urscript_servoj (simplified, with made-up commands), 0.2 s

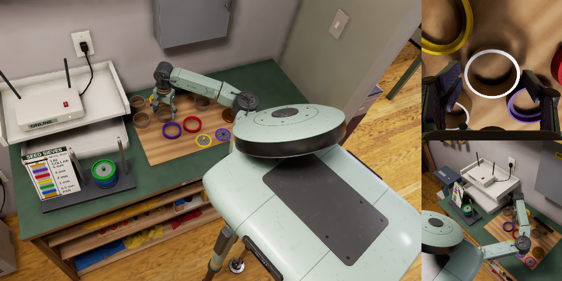R joints 55 92 -84 91 -88 96 -81, 772 -90 844, 0 0 -100, -89 -46 0, 87. Torso joints 618. Base. Camera -50 462 1975, 40 -44 -80, -64 -76 11
servoj([0.9546, 1.6072, -1.4704, 1.5834, -1.5310, 1.6709, -1.4211])
rq_move(70)
set_torso([0.618])
set_base([0.000, 0.000, 0.0000])

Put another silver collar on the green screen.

servoj([0.9564, 1.5979, -1.4798, 1.5871, -1.5408, 1.6598, -1.4199])
